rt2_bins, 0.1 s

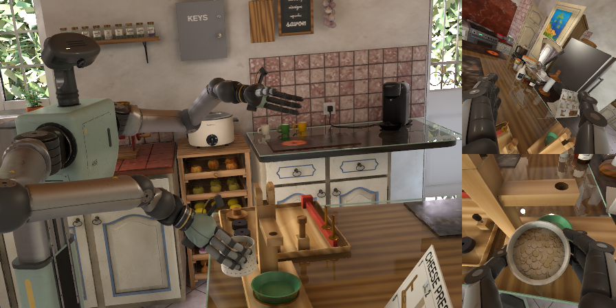R 579 -238 138, 73 25 -63, 33 -94 0, 84, tips 0 -52 145, 23 45 147, 0 49 147, -23 48 147. L 694 147 456, 85 -52 -7, -44 -78 44, 126, tips 0 76 145, 23 -74 147, 0 -74 147, -23 -74 147. Base. Camera 774 -1299 675, -17 95 -26, 98 16 -7

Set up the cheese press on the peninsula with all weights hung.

0 132 121 124 129 128 128 117 128 128 128 128 128 128 128 128 128 128 128 128 128 128 128 128 128 128 0 128 128 128 128 128 128 128 128 128 128 128 128 128 128 128
